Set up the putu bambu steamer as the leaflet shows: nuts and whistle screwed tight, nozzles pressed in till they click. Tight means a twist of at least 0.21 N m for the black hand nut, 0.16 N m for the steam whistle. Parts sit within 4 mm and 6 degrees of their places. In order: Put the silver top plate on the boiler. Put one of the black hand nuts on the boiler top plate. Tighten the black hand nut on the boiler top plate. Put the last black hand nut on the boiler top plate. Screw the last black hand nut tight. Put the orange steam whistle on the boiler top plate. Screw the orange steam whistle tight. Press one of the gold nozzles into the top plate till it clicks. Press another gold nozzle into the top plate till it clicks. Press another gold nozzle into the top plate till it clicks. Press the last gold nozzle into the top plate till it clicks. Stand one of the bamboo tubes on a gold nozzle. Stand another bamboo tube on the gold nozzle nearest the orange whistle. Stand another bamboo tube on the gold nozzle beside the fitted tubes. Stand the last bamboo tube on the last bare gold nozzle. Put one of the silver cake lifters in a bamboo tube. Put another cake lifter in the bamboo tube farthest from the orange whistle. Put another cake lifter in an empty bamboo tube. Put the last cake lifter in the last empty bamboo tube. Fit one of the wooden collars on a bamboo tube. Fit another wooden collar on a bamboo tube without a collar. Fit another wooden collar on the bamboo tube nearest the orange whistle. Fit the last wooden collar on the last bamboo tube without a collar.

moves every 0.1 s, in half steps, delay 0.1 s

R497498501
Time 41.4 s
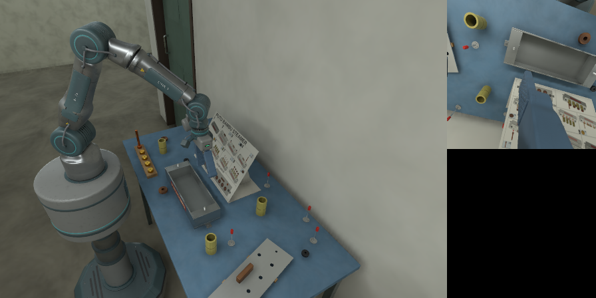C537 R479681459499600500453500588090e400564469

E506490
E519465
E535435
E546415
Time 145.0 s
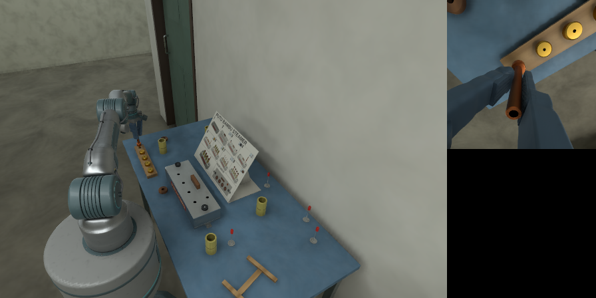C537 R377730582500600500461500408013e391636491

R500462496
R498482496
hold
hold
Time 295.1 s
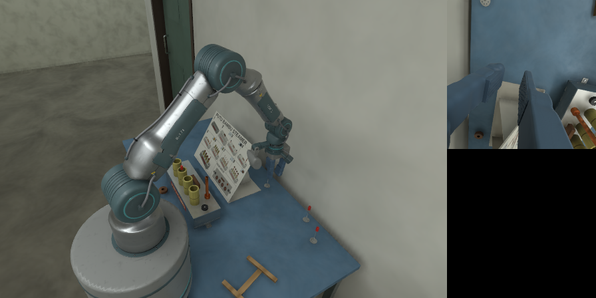C537 R551701465500600500411500454026e496568424

R506498562501426498500
R506496562501428498500
R506496563501428499500
R506498561500426500500
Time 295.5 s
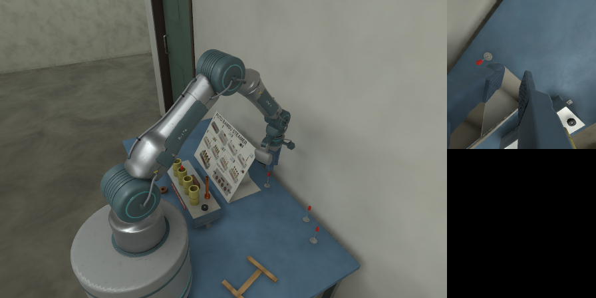C537 R553701479500600499449499414026e497573431

R505502563500426500500
R506508561502426499500
R506524560502428500500
R505542558502432500500
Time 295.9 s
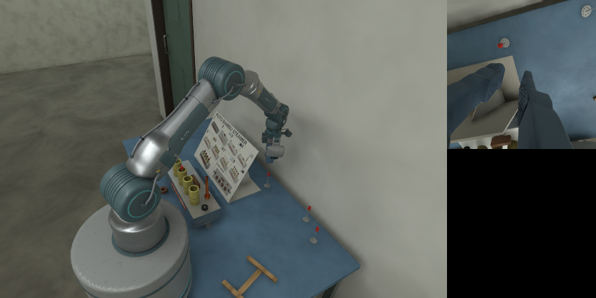C537 R554702493500600499502499400026e498580438

R504562550502442500500
R504572538502454498500
R504574520503470499500
R501564509503486499500
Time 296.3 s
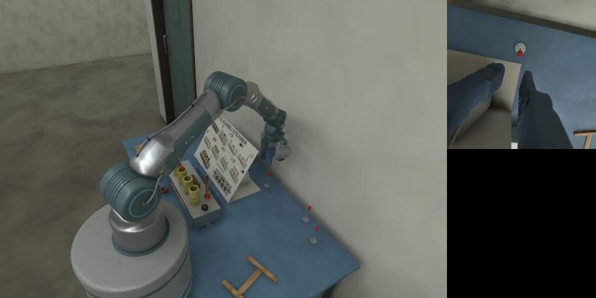C537 R555716503499600499541500409026e501594447

R499544502501496498500
R498524499
R499510497
hold
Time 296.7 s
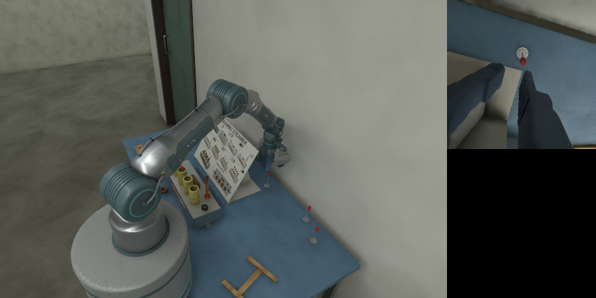C537 R555725504500600499544499410026e503602449

hold
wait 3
R500496496
R501494494
hold
